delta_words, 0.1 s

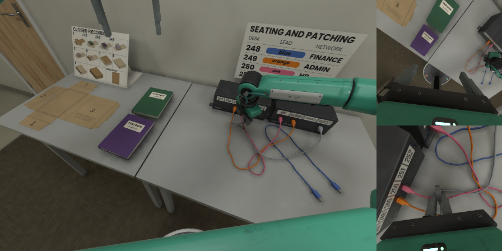R 264 513 481, 25 97 8, 31 0 -95, 13. L -134 130 427, 0 100 0, 99 0 12, 110. Base. Camera 584, 0 75 66, 100 0 0

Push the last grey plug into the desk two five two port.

R right 20 down 1 near 2 ccw 20 close 13 L right 0 tipaway 0 B500500500
